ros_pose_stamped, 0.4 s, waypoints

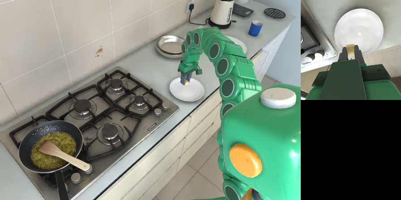R 741 125 1001, 1 0 -100, 57 -82 0, 24. Camera -216 387 1866, 68 -6 -73, -3 -100 5
pose: {position: {x: 0.7410, y: 0.1246, z: 1.0009}, orientation: {x: -0.954, y: -0.300, z: -0.005, w: 0.000}}
gripper: {position: 0.0241}

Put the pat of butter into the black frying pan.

pose: {position: {x: 0.6772, y: 0.2301, z: 1.0682}, orientation: {x: -0.983, y: -0.182, z: -0.003, w: 0.003}}
gripper: {position: 0.0230}
